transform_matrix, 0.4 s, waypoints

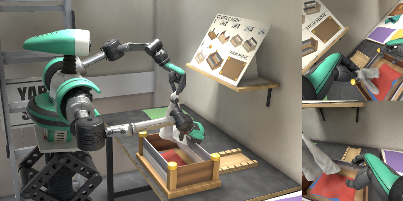R 458 -381 1015, 3 59 -80, 100 -5 0, 46, tips 15 16 125, 24 77 126, 6 77 126, -9 40 66, -21 39 60. L 482 -211 1162, -4 -12 -99, -93 36 0, 0, tips 13 -40 125, 24 -49 125, 7 -51 127, -10 -43 56, -22 -42 51. Base. Camera -215 -1569 1660, 37 87 -34, 92 -38 2
right matrix: 0.045 0.999 0.028 0.458 0.803 -0.053 0.593 -0.381 0.594 -0.005 -0.805 1.015; gripper: 0.046; thumb: 0.015 0.016 0.125; index: 0.024 0.077 0.126; middle: 0.006 0.077 0.126; ring: -0.009 0.040 0.066; little: -0.021 0.039 0.060
left matrix: -0.353 -0.935 -0.043 0.482 -0.927 0.356 -0.117 -0.211 0.125 -0.001 -0.992 1.162; gripper: 0.000; thumb: 0.013 -0.040 0.125; index: 0.024 -0.049 0.125; middle: 0.007 -0.051 0.127; ring: -0.010 -0.043 0.056; little: -0.022 -0.042 0.051
base: 0.000 0.000 0.000

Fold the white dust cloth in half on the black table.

right matrix: 0.069 0.996 0.050 0.457 0.761 -0.085 0.643 -0.381 0.645 -0.006 -0.764 1.018; ring: -0.010 0.040 0.066
left matrix: -0.548 -0.834 -0.068 0.493 -0.827 0.552 -0.104 -0.209 0.124 -0.001 -0.992 1.165; thumb: 0.020 -0.083 0.100; index: 0.017 -0.029 0.115; middle: 0.003 -0.029 0.112; ring: -0.011 -0.043 0.056; little: -0.021 -0.042 0.051
